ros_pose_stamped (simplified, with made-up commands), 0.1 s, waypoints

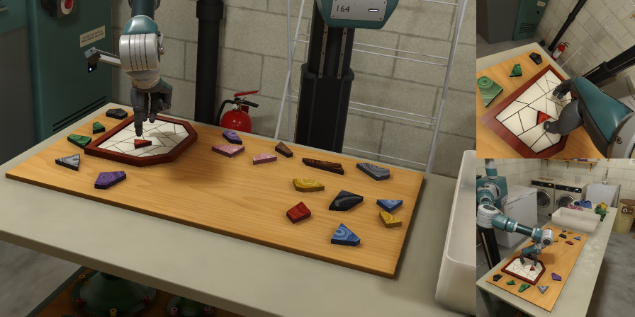R 398 -486 72, -2 -2 -100, -98 17 2, 60, tips 15 9 125, 23 84 125, 6 84 126, -10 40 66, -22 39 59. Base. Camera 1779 -362 656, -90 6 -43, 3 100 7
pose: {position: {x: 0.3979, y: -0.4858, z: 0.0720}, orientation: {x: 0.643, y: -0.766, z: 0.003, w: 0.015}}
gripper: {position: 0.0600}
thumb: {thumb_x: 0.0145, thumb_y: 0.0092, thumb_z: 0.1248}
index: {index_x: 0.0234, index_y: 0.0843, index_z: 0.1253}
middle: {middle_x: 0.0059, middle_y: 0.0841, middle_z: 0.1256}
ring: {ring_x: -0.0102, ring_y: 0.0402, ring_z: 0.0657}
little: {little_x: -0.0216, little_y: 0.0388, little_z: 0.0595}
base: {forward: 0.0000, left: 0.0000, turn_left: 0.000}

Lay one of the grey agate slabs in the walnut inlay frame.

pose: {position: {x: 0.4032, y: -0.5036, z: 0.0717}, orientation: {x: 0.273, y: -0.962, z: 0.004, w: 0.015}}
gripper: {position: 0.0599}
thumb: {thumb_x: 0.0146, thumb_y: 0.0092, thumb_z: 0.1248}
index: {index_x: 0.0234, index_y: 0.0845, index_z: 0.1253}
middle: {middle_x: 0.0059, middle_y: 0.0842, middle_z: 0.1256}
ring: {ring_x: -0.0103, ring_y: 0.0401, ring_z: 0.0657}
little: {little_x: -0.0207, little_y: 0.0392, little_z: 0.0595}
